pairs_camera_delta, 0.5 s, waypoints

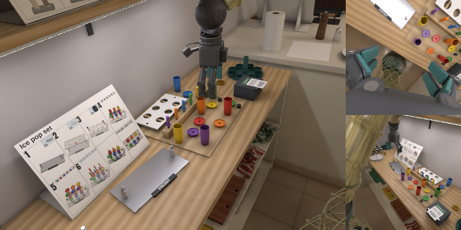R 123 -92 858, 8 81 57, 30 -57 76, 112. Base. Camera 1616, -8 -81 -58

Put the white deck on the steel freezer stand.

position x=-75 y=-15 z=+142 rotation rx=-2.7 ry=-18.1 rz=-28.0 | base forward=+0 left=+0 turn_left=+0.0
